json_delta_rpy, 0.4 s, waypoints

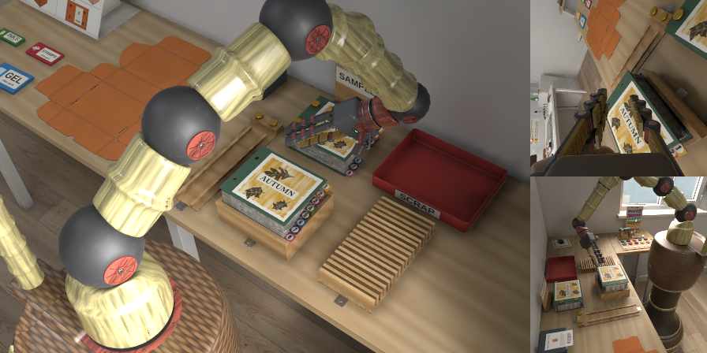R 590 39 988, -28 77 -57, 51 -38 -77, 36. Base. Camera -252 -620 2075, 49 45 -75, 61 -79 -8

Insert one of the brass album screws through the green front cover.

{"arm": {"position": {"x": 63.7, "y": 89.3, "z": -8.2}, "rotation": {"roll": -17.3, "pitch": -11.9, "yaw": 18.5}}}
